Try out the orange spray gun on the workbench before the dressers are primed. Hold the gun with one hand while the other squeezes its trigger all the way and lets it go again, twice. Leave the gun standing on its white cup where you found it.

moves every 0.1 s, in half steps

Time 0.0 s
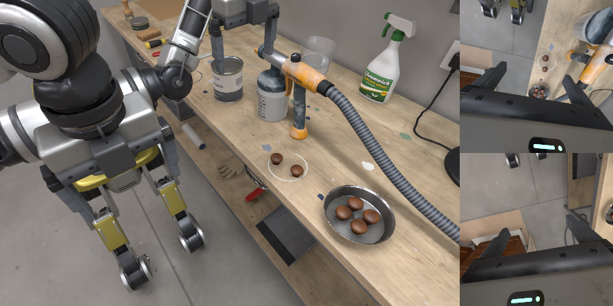C547 R463574301500600500583500555110e392533307 L504568374500600500583501555110e489538440

L500500500500500500476
R503504507506502498500 L504500505500486500500e508506503
R508508516514506497500 L513500512500466500500e512512508
R513514527523510493500 L523502521500446500500e496508512
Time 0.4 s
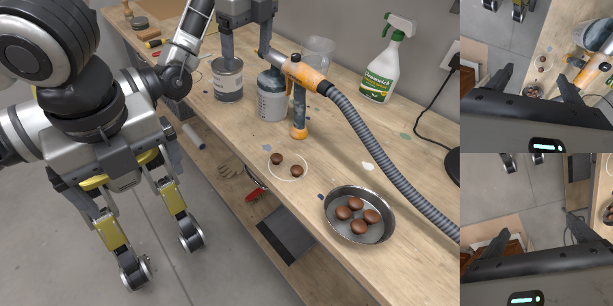C547 R464575303502600507585495553110e392534306 L506568376500600500573501568086e490539441

R518516534529512491500 L529502530500430500500e484502515
R517516538532512489500 L529500531500420500500e491508516
R521518541532512489500 L532500533500418500500
R522518539534514489500 L534502532500418500500e485502512
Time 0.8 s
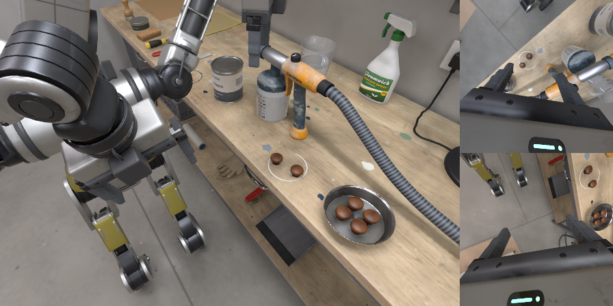C547 R468579311511595529588477541110e391537300 L513568383499600499523501597086e488541445

R520516540534514489500 L531500531500418500500e490504513
R519516538532512489500 L531502531502418499500e488500509
R522516539532512489500 L534504532502418499500e495504510
R522516539534514489500 L532502533500418500500e490502508
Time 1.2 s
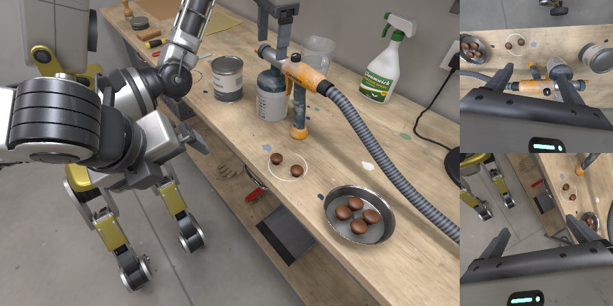C547 R472582319521586547589463527110e389541294 L519569389500600500470500595086e486541447

R519516538534514489500 L532502533500418500500e492504507
R518514536532512489500 L531500531500416500500e494502507
R520512535532512489500 L531502531502416499500e500504506
R521514537534514489500 L532504533501418497500e498504505
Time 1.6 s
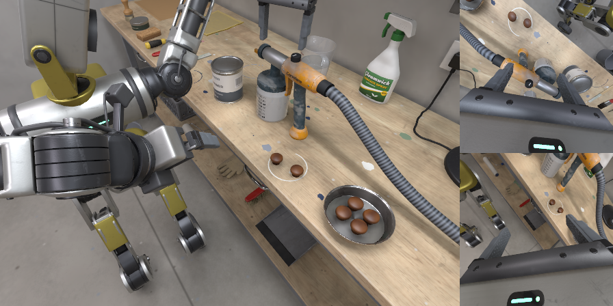C547 R477586328534567566587451505110e386546287 L527569396499600500415500553086e485542448

R521514537534514489500 L532506533499418498500e493500503
R520514535532512489500 L531508531500418500500e500504504
R520512535532512489500 L531512531500418500500e499500503
R521514532533514491500 L534514532500418500500e496500501
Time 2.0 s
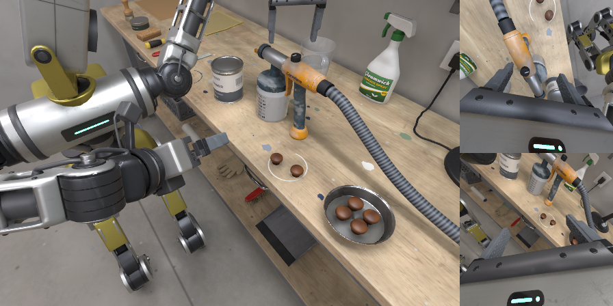C547 R482589335546546576582446483110e386555281 L534571403500600500400500495086e484542449

R519512531532514489500 L531514531502420499500e501504504
R517510528531512490500 L527514526502430499500
R516508524525510492500 L521514522500444500500
R508506516517506495500 L512508515499466498500
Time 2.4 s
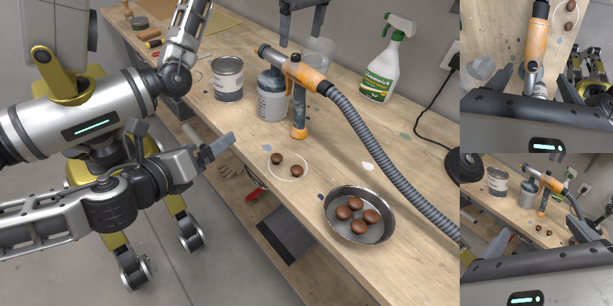C547 R485591341555527579577446465110e387567275 L539574409499600500414499449086e484542449

L507502506499486498500
hold
hold
L498506501
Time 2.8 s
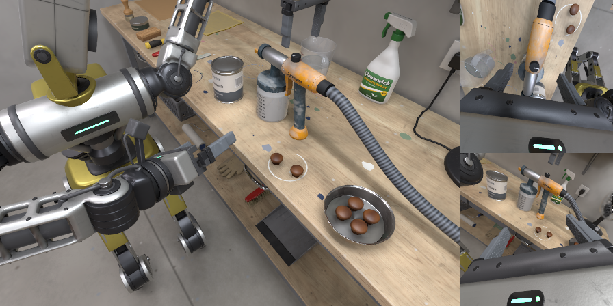C547 R485591341555525579576446464110e387569274 L540574409500600500415500447086e484542449

L497530503
L498560507
L498586507
L498596505e512550536
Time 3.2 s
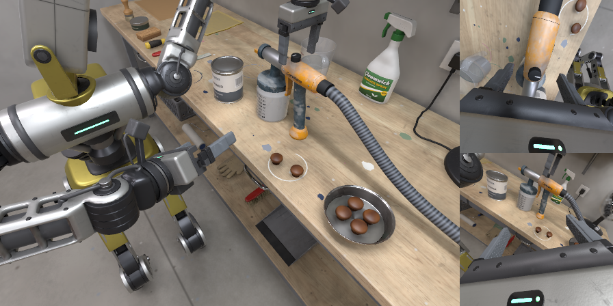C547 R485591341555525580576446464110e387569274 L539589410500600500415500447086e484547454

L499580503e514548531
L501556502e509530518
L498528501
R500500500
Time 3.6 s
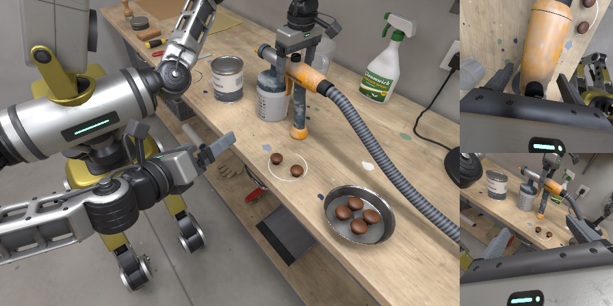C547 R485591341555525579576446464110e387569274 L539599410500600500415500447086e485554459

L500500500
L500500500500500500460
L500500500500500500460
L500500500500500500460
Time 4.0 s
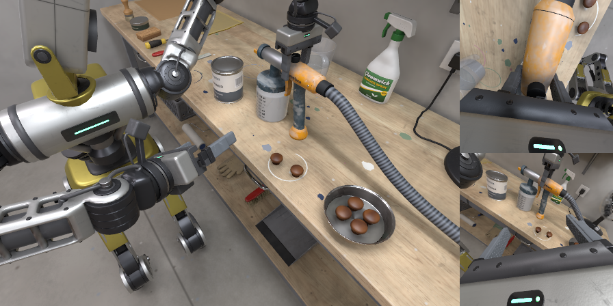C547 R485591341555525580576446464110e387569274 L539599410500600500415500447052e485554459

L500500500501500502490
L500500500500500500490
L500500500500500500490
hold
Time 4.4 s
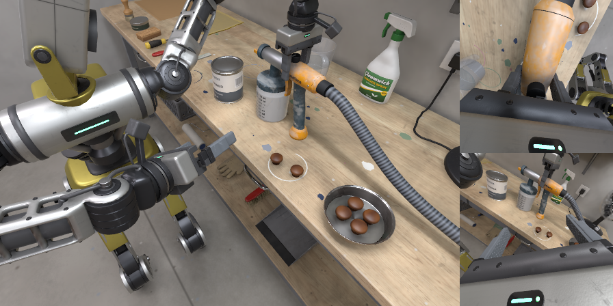C547 R485591341555525580576446464110e387569274 L539599410500600499415500447052e486554459

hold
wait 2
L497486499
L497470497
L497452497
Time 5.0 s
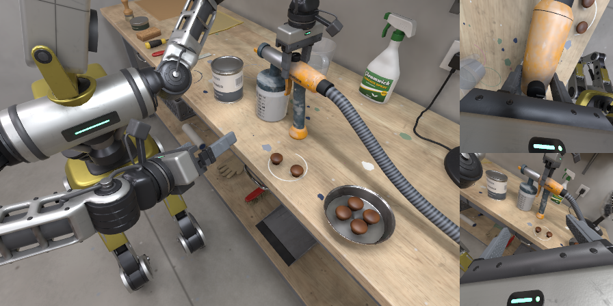C547 R485591341555525580576446464110e387569274 L539596410500600500415500447053e486553458

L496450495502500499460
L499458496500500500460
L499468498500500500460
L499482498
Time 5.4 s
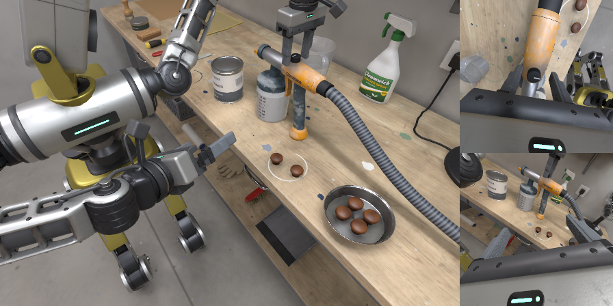C547 R485591341555525579576446464110e387569274 L538587410500600500415500447053e485550456

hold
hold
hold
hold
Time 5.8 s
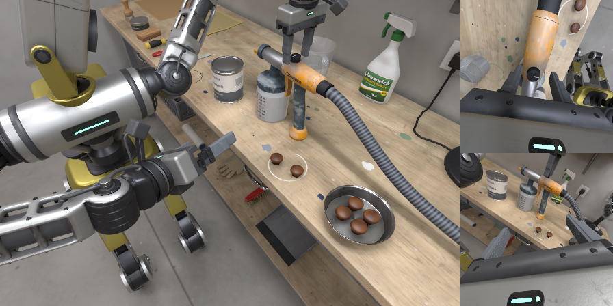C547 R485591341555525580576446464110e387569274 L538586409500600500415500447045e485549455

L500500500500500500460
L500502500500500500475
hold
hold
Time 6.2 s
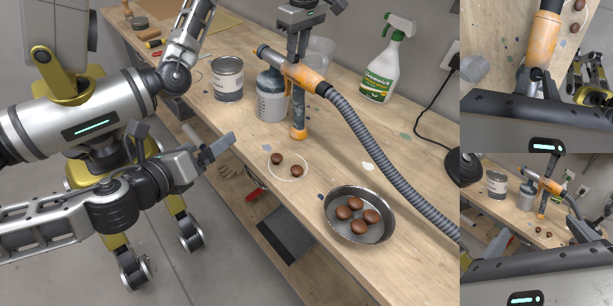C547 R485591341555525580576446464110e387569274 L538586409500600500415500447025e486549455

L500500500500500500540
L500500500500500500540
L500500500500500500540
L500500500500500500521
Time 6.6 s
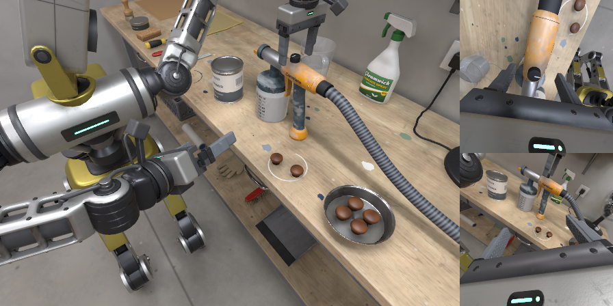C547 R485591341555525580576446464110e387569274 L538586409500600500415500447078e486549455

hold
hold
hold
hold
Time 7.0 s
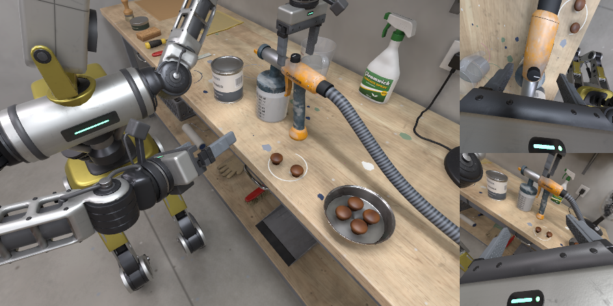C547 R485591341555525580576446464110e387569274 L538586409500600500415500447086e486549455

L501528502
L503556503
L503562501
L500548500
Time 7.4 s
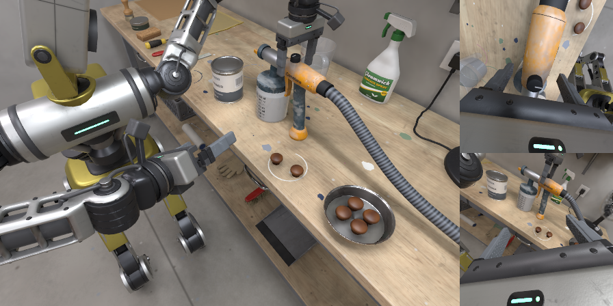C547 R485591341555525580576446464110e387569274 L539595410500600500415500447086e486553458

L500526500
hold
hold
L500500500500500500460
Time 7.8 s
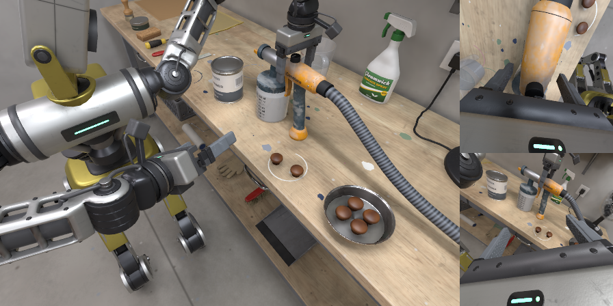C547 R485591341555525580576446464110e387569274 L539599410500600500415500447086e486554458

L500500500500500500460
L500500500500500500460
L498500501500500500490
L498500501500500500490
L498500501500500500490
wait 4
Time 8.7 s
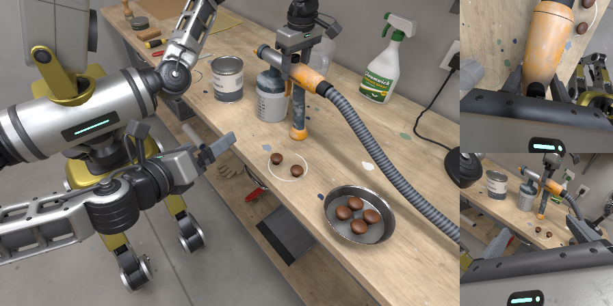C547 R485591341555525580576446464110e387569274 L539599410500600500415500447052e486554458

L497486499
L497470499
L497454497
L497442497
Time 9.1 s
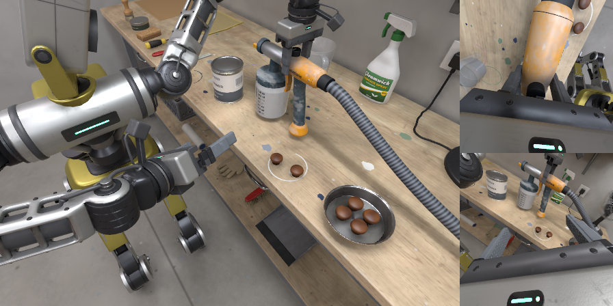C547 R485591341555525580576446464110e387569274 L538593409500600500415500447052e486552457

L497448497
L497460499
L498476501
L498488501
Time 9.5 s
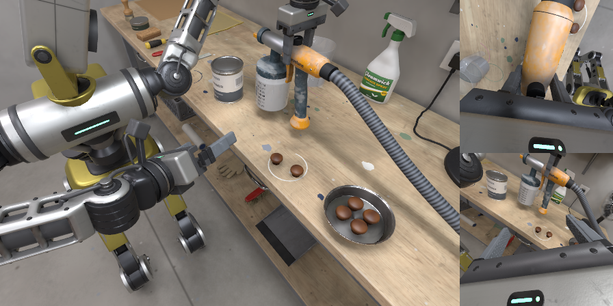C547 R485591341555525580576446464110e387569274 L538586408500600500415500447052e486550455

hold
hold
hold
hold
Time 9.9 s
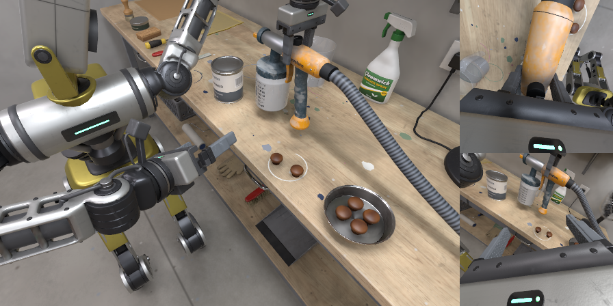C547 R485591341555525580576446464110e387569274 L538586408500600500415500447052e486550455

hold
hold
R502502506506502498471 L490494491499506498500
R506506510511506496500 L483494479499514498500
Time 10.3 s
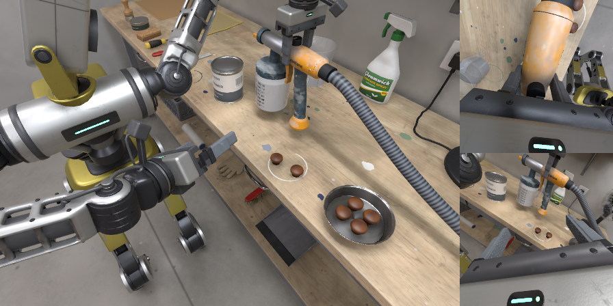C547 R486592342556523580575447462096e387570274 L537586407500600500414500450052e486550455

R509510518519508495500 L473496465500520500500
R511512523525508492500 L468496457500526500500
R515514526529510491500 L462496448500532500500
R517514526529512491500 L458496441498534501500
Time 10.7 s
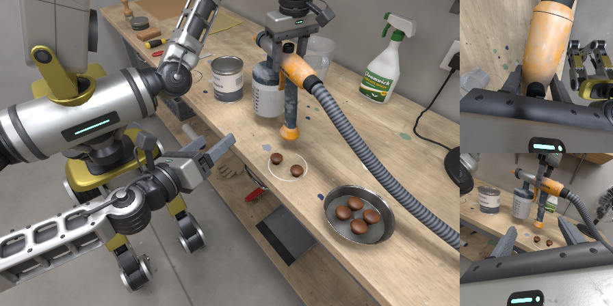C547 R489594347563505578569451447081e390585272 L530586397500600501405500468052e488549454

R517516526531514490500 L457496440498534501500
R515516528531512490500 L457496440500536500500
R515516526531512490500 L457496440500538500500
R515516526531512490500 L457496440498536501500e515484473
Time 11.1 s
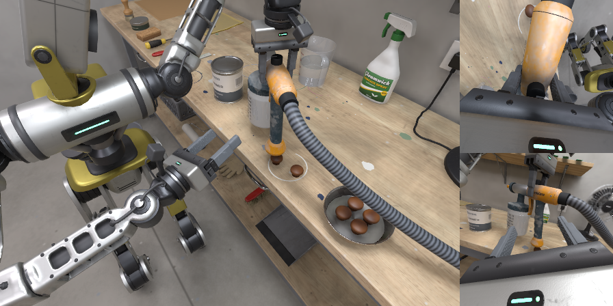C547 R492597352568486572562459433081e393610275 L522586386500600501401500489052e492547449

R517516526531512490500 L460494447498534501500e511484474
R519514527531512490500 L465494454498530501500e509484475
R525508531527512492500 L473496463498524501500
R530502533523510493500 L481496473498518501500
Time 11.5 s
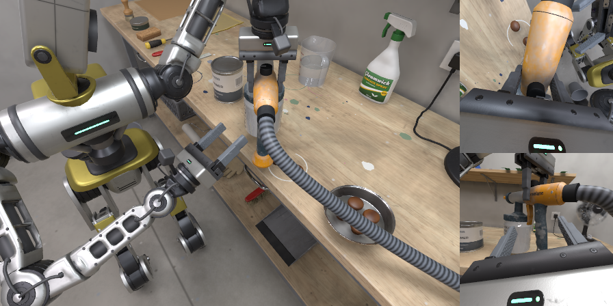C547 R498600359573465559552472419081e397636289 L515586375500600501401500511052e494543444

R531496529515506494500 L489496487
R524492523
R513492512502502499500
hold
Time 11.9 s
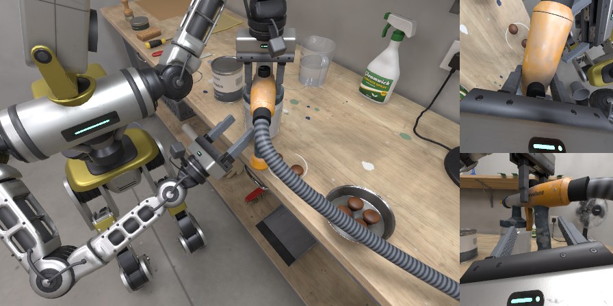C547 R502599363574460555549475416081e402642299 L514586374500600500401500513052e494543443

hold
R498500501
hold
hold
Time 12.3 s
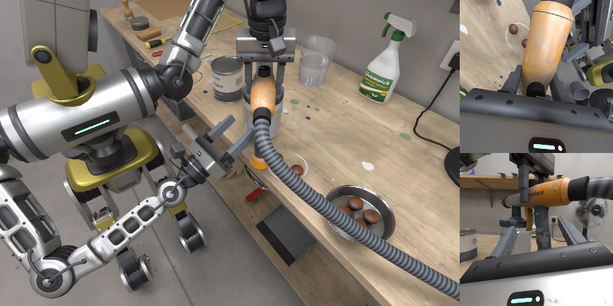C547 R502599363574460555549475416081e402642299 L514586374500600500401500513052e494543443

hold
hold
hold
hold
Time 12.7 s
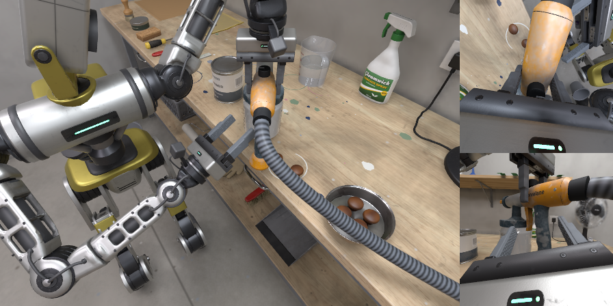C547 R502599363574461555549475416081e402642299 L514586374500600500401500513052e494543443

hold
hold
hold
hold
R517490515500498500500
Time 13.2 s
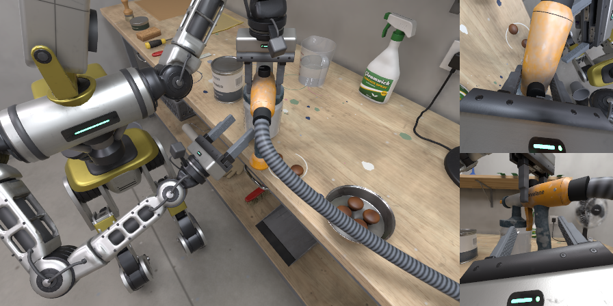C547 R502599363574461555549475416081e402642299 L514586374500600500401500513052e494543443

R535482529502498499500
R546476540
R550474539
R544474536499498498500 L497494499
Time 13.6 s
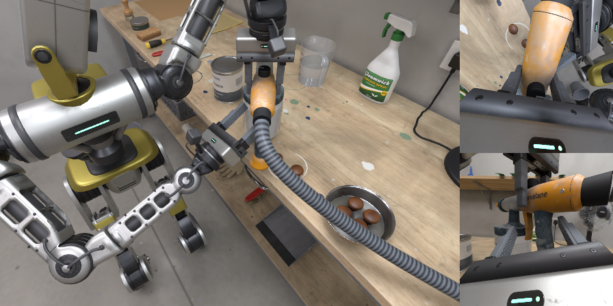C547 R512594370573460555550476417081e412638306 L514586374500600500401500513052e494543443

R538478530497498497500
R526484522495500498500
R517490515495502498500
R507496508497502497500
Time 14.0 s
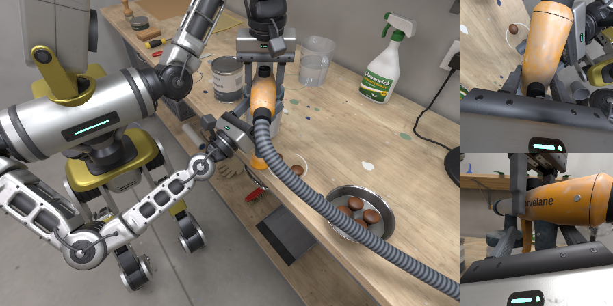C547 R518591375572460557550473418081e418634310 L514586374501600500401501513052e494543442

hold
R500500500
R500500500500500500460
R500500500500500500460
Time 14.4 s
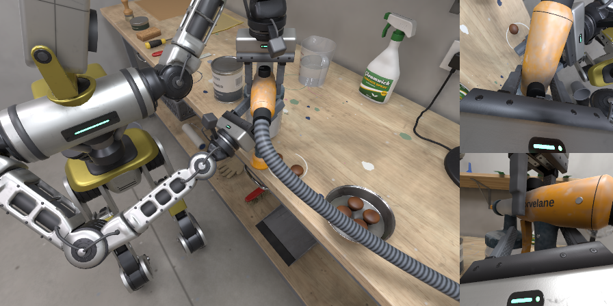C547 R518590375571460557550472418081e419634310 L514586374501600501401501513052e494543443

R500500500500500500460
R499500503497502499490
R497500503497504497490
R497500503496500495490
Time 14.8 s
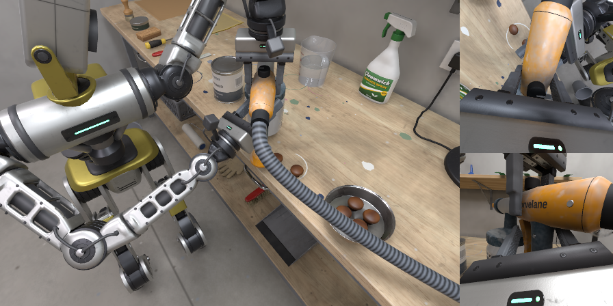C547 R518590375571460558552473419064e419633309 L514586374501600501401501515052e494543443

R498500501494494491490
R496500501494490491500e506480489
R496500500494488491500
R496500500494486491500
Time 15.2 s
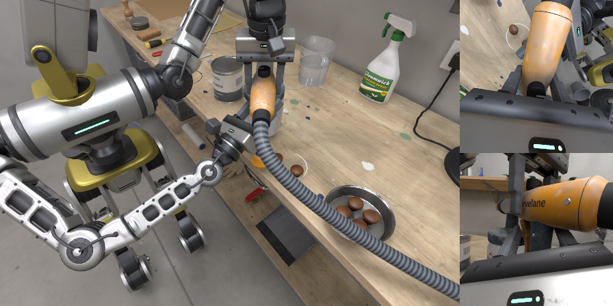C547 R518590375564458565557469424062e420629307 L514586374501600500401501513052e494543443

R496500500495488493500 L498494501501502502500
R497500499497494497490
hold
hold
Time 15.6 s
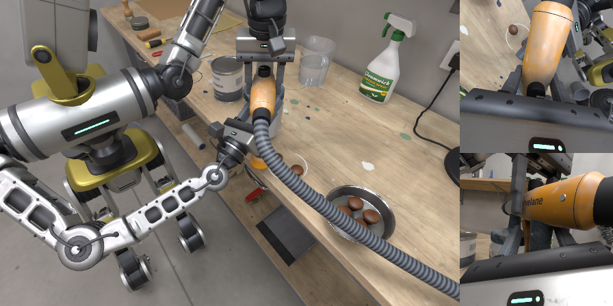C547 R517590375558458569560466428060e421626306 L514586374500600500401500513052e494543443

R500500500501508502521 L498496501
R501500502502516506500
R503500501503520507500
R501500504502518506500
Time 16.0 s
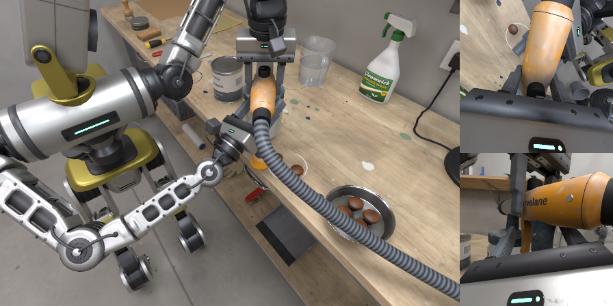C547 R518591375566459563555469423081e420630307 L514586374500600500401500513052e494543442

R501498504502514506500
R501498502501510504500
hold
hold
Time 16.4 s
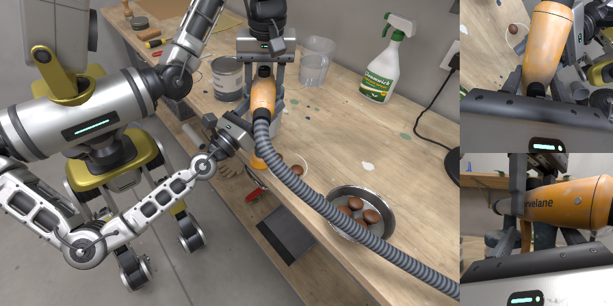C547 R518590375572460557550471418081e419633309 L514586374500600500401500513052e494543443

R498500501500500500460
R498500501500500500460
R499500503500500500460
R500500504499504496490
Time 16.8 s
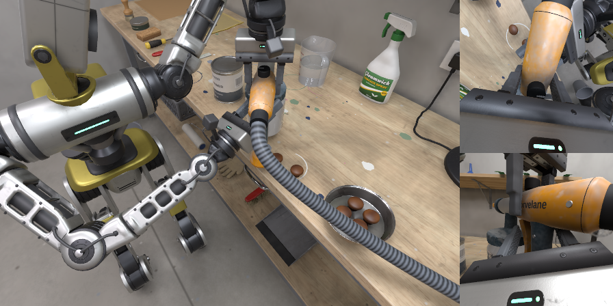C547 R518591375571460558552473419063e419632309 L514586374501600501401501516052e494543443

R500500504499504496490
R499498503496500495490
R498498501495494493500
R496498501496490491500
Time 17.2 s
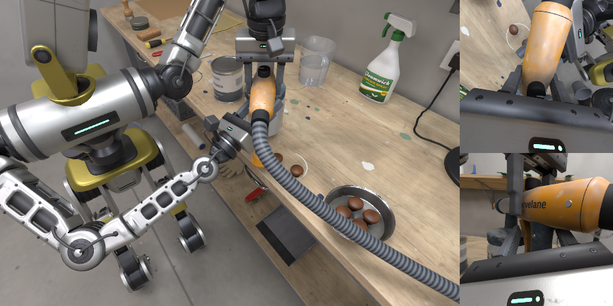C547 R518590375568460561554471421063e419631308 L514586374501600500401501514052e494543443

R496500501496488491500
R497500499495488493500
R497500499496490495500
R497500499499494496490
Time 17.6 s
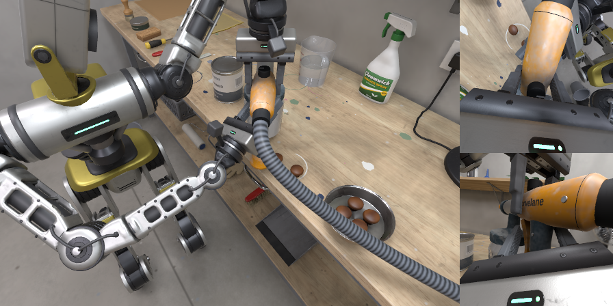C547 R518590375561458567559467426060e420628307 L514586374500600500401500513052e494543443

hold
hold
hold
hold
R500500500499508503521
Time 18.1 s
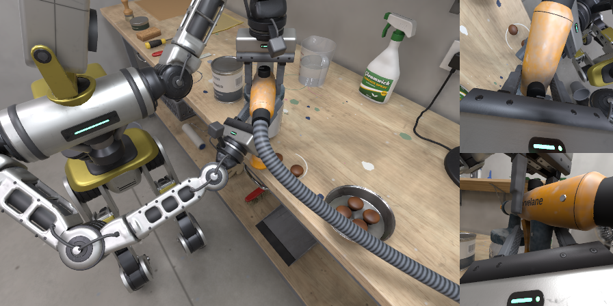C547 R518590375559457568560467427060e421627307 L514586374500600500401500513052e494543443

R501500502502514506500
R503500503502518506500
R501498504502518506500
R501498502502516506500
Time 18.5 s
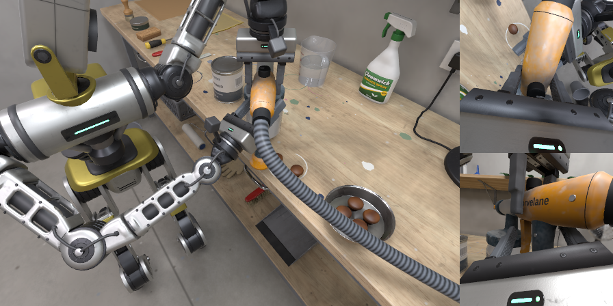C547 R518590375568459560553470420081e419632309 L514586374500600500401500513052e494543442

R501500502501510504500
R501500502501504502500
hold
R498498501
